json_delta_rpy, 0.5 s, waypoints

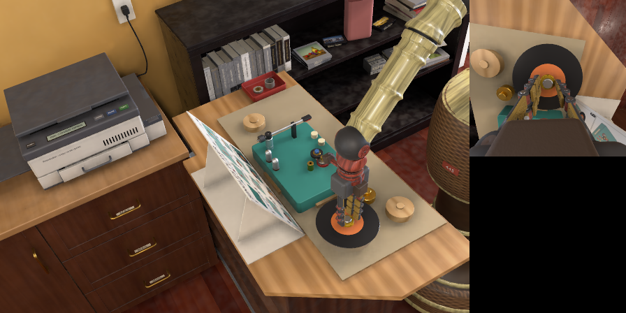R 661 -4 101, 1 0 -100, 100 3 1, 34. Camera 1277 582 1207, -33 -63 -71, -81 57 -13

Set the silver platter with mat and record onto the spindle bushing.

{"arm": {"position": {"x": 0.0, "y": -0.1, "z": -0.5}, "grip": 0.09}}
